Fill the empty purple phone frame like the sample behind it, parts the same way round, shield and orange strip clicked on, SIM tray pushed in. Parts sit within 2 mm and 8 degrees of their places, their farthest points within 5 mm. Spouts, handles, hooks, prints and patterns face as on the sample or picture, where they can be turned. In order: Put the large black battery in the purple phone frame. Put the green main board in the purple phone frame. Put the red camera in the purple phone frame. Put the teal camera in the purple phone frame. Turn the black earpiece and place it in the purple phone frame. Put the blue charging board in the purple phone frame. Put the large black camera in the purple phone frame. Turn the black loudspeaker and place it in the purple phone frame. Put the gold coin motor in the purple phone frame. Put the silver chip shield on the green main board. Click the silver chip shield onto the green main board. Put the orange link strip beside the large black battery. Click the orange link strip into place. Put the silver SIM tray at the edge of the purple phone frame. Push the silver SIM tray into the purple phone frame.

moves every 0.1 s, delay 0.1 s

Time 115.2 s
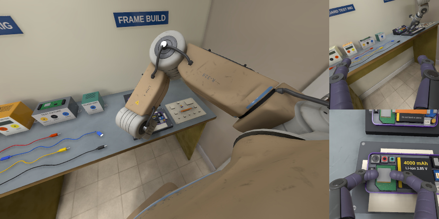C546 R471620341474573563593500538019t500482630i500517631e508528324 L385588186512507599596526486126t500575646i500426647e431555118 E463545

hold
R502501500
R502502500500499500500
hold
R501500500
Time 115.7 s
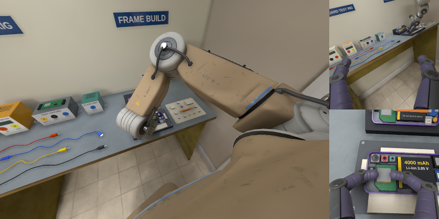C546 R471621341474573563592500538019t500482630i500517631e508529324 L385588186512507599596526486126t500575646i500426647e431555118 E463545

hold
hold
hold
R502499499
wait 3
Rt500501500i500497499
Rt500501500i500499500
